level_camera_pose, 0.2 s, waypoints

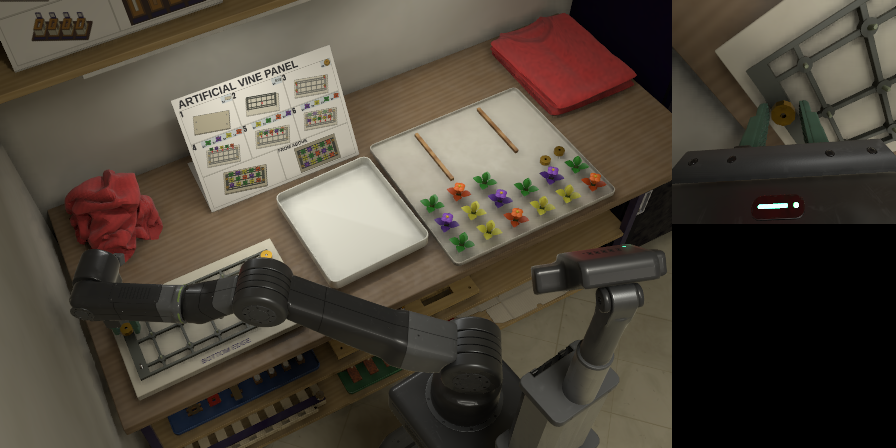R -542 1474 868, 0 100 0, 100 0 3, 35. Base. Camera 1520, -4 79 61, 100 5 0
R365869467500600500600500503035 B500500500

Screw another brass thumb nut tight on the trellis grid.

R365869467500600500600500507035
